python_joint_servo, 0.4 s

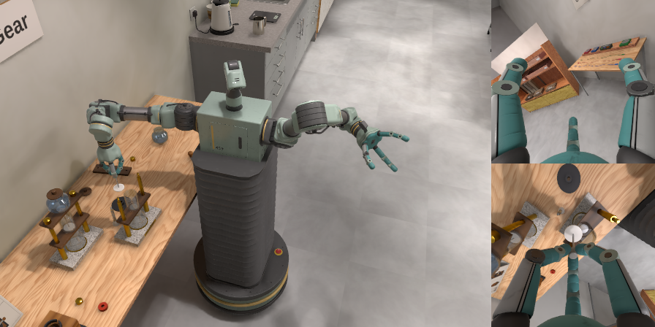R joints 95 78 -71 120 160 -144 4, 348 -412 323, 0 -1 -100, -12 99 -1, 9, tips 0 -12 146, 11 6 146, -11 6 146. L joints 139 17 67 144 1 -138 15, 202 625 545, 69 72 -7, 72 -69 0, 142, tips 0 82 147, 71 -41 147, -71 -41 147. Torso joints 373. Base. Camera 1402 508 1500, -71 -24 -66, -31 95 -1
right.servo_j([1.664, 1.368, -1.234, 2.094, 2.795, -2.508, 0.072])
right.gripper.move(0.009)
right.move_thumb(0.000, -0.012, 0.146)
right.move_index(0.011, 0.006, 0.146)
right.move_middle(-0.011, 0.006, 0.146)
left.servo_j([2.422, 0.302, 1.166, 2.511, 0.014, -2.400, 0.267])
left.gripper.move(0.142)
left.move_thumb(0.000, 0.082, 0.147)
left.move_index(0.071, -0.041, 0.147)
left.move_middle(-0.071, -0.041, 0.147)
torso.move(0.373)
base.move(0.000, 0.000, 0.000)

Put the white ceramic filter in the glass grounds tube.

right.servo_j([1.768, 1.301, -1.376, 2.206, 2.719, -2.350, 0.044])
right.gripper.move(0.000)
right.move_thumb(0.000, -0.004, 0.142)
right.move_index(0.000, 0.000, 0.140)
right.move_middle(0.000, 0.000, 0.141)
left.servo_j([2.423, 0.301, 1.164, 2.511, 0.012, -2.401, 0.268])
